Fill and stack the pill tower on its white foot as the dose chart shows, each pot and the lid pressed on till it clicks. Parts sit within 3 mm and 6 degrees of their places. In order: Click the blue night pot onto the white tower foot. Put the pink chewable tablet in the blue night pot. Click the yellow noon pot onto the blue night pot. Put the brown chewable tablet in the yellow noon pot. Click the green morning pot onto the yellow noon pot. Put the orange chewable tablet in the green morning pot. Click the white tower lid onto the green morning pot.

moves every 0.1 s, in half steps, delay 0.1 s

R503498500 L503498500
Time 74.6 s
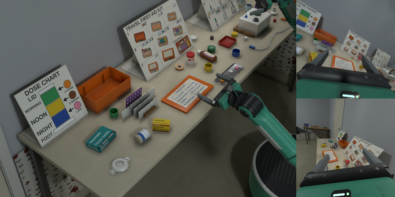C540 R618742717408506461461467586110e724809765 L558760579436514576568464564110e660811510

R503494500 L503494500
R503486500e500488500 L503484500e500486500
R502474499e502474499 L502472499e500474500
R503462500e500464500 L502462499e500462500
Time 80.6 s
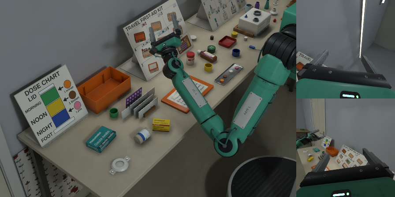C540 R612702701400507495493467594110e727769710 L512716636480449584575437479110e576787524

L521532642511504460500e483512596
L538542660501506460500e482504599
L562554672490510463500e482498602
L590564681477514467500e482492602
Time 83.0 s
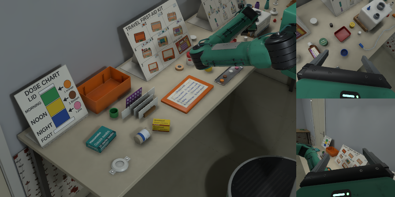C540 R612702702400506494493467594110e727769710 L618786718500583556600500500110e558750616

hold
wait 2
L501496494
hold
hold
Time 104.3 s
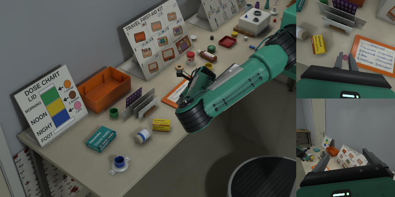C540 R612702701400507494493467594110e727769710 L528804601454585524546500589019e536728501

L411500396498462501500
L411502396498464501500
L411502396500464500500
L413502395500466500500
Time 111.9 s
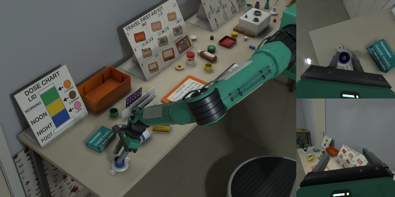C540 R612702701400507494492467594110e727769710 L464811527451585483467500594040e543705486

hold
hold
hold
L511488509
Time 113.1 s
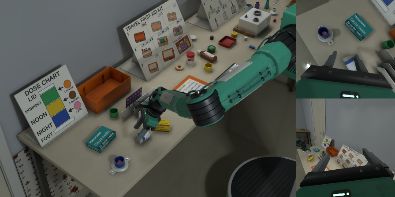C540 R612702701400507494493467594110e727769710 L485805558448585495491500600058e542708487

L573496605501532502500
L574498607501532502500
L574498607500534500500
L573498605502534499500e483554544
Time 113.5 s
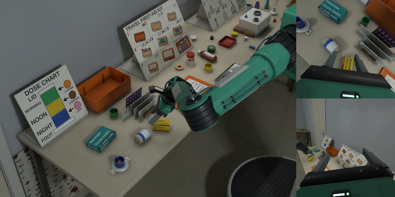C540 R612702701400507494493467594110e727769710 L501805582448585508515500599058e540718492

L574498607502536499500
L574498607500536500500
L576500606500536500500
L576502606500536500500
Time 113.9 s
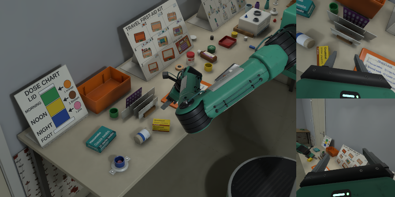C540 R612702701400507494493467594110e728769710 L517805606452585521541500591058e536731503

L576500606500536500500
L576500606502536499500
L576502606503534500500
L575502604501534502500
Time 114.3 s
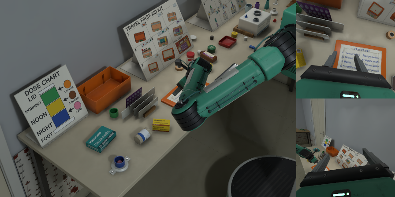C540 R612702702400507494493467594110e728769710 L534806629460585534564500577058e534744519

L576502603500534500500
L576502603502534499500
L577502605502532499500
L577502605500530500500
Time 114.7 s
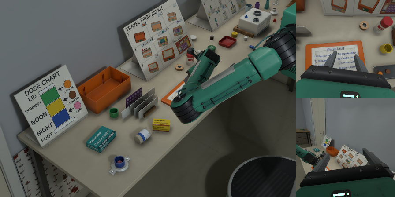C540 R612702702400507494493467594110e728769710 L550807653469585543582500558058e534754539

L578504602500530500500
L575504598502528499500
L570504595502524499500
L561506582500520500500
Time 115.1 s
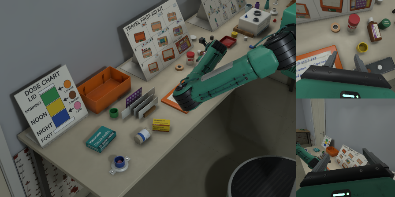C540 R612702702400507494493467594110e728769710 L567808676479585548592500539058e537760562

L549504565500516500500
L534502544502510499500
L521502526502506499500
L510506510
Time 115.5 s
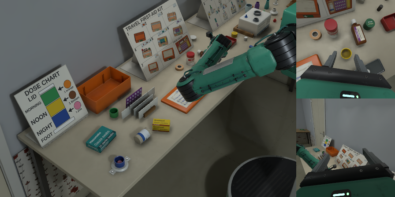C540 R612703702400506494493467594110e728769710 L576810689485585550596500529058e542762578

L503506500
L500504497
hold
hold
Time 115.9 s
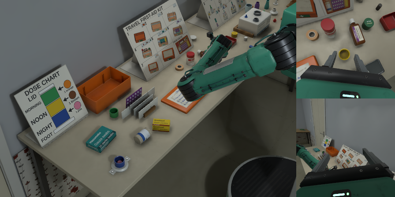C540 R612702702400506494493467594110e728769710 L577811690485585550596500528058e543762579

hold
hold
hold
L497500495
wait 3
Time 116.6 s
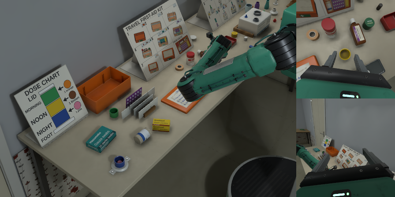C540 R612702702400506494493467594110e728769710 L577811690485585550596500528058e543762579

L496502498
L494510499
L494528502
L496540508
L497532507
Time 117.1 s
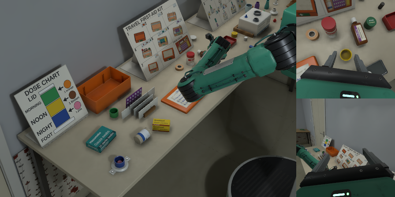C540 R612702702400506494493467594110e728769710 L576814690485585550596500528058e543763579

L498516501
L500504497
L500500497
L500498497501500502473
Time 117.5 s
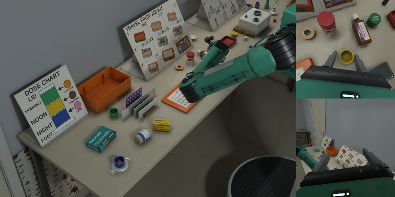C540 R612702702400506494493467594110e728769710 L575819691485585550596500528058e545764579

hold
L500500497
hold
hold
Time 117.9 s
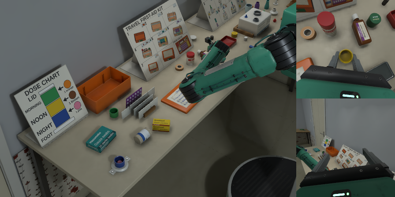C540 R612702702400506494493467594110e728769710 L575819691485585551596501528041e545764579

hold
L496482491
L486466478500498500500
L466456448500490500500
L448458417500482500500
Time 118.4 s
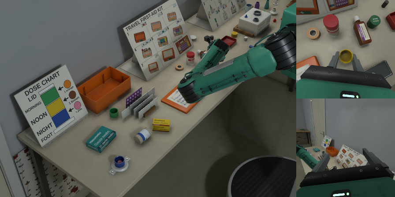C540 R612703702400506494493467594110e728769710 L573815688484585550595501530041e543763577

L433468396502476499500e470486403
L427476388500472500500
L426480386500470500500
L424482387500468500500
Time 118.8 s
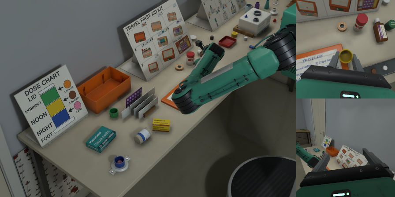C540 R612702702400506494493467594110e728770710 L558808665475585547588500547041e536759557

L425486384500466500500
L426488383498464501500
L425488384498464501500
L426490386500464500500
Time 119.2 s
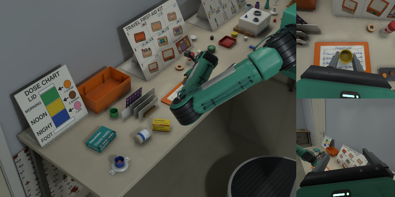C540 R612702702400506494493467594110e728769710 L541805640464585539573500568041e533751533

L426490386500462500500
L427490385498462501500
L426492383498462501500
L426492383500460500500
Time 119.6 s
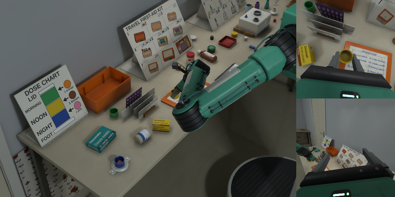C540 R612702701400506494493467594110e727770710 L525803615454585527551500586041e534739513

L429492384500460500500
L429494384498462501500
L429496384498464501500
L429496384500464500500
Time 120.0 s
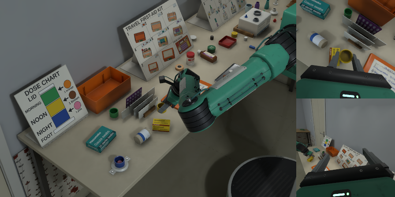C540 R612702701400507494493467594110e727770710 L510802592449585514527500596041e538724497

L432496384500464500500
L430498385500464500500
L432500384500466500500
L432502384498468501500
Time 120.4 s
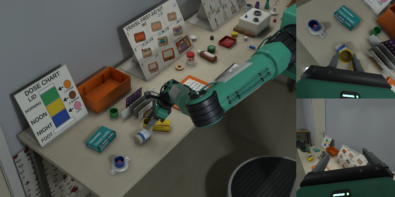C540 R612702701400507494493467594110e727770710 L492802563447585499496499600041e542709488

L433506386498470501500
L435508392500472500500
L444508405500478500500
L455510424500484500500
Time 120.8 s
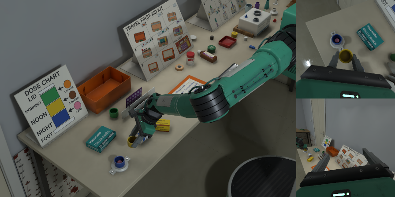C540 R612702701400507494493467594110e727770710 L477804539449585487474499597041e545701484

L470508448498488501500
L482504468498492501500
L494502485
hold
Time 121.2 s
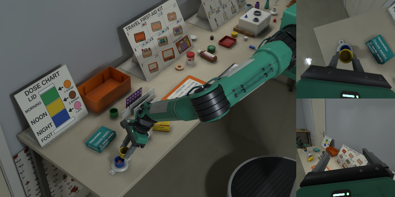C540 R612702701400507494493467594110e727770710 L471806528450585483467500594041e545700484

hold
L503496500
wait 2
L504496502
hold
L504496502
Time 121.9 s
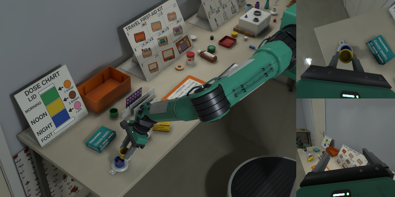C540 R612702701400507494493467594110e727770710 L471806528450585483467500594041e545700484

hold
hold
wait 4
L489500495
L479504491
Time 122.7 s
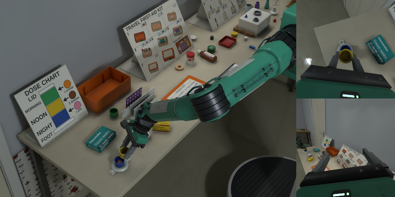C540 R612702701400507494493467594110e727770710 L471806529450585483467500594041e545700484

L476506490
L480508492
L489510495
L497508500
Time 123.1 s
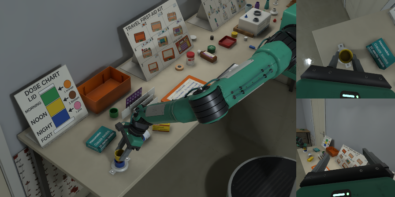C540 R612702701400507494493467594110e727770710 L466808527450585483467500594041e544703485

L503510500
L503510500
L503506500
hold
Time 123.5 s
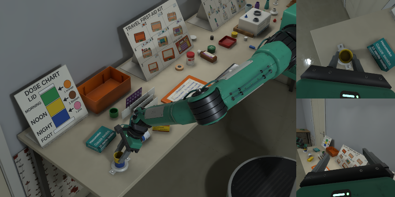C540 R612702701400507494493467594110e727769710 L465811527450585482467500594041e544705485

hold
L502508499502500499500
L502516499502500496500
L502522499
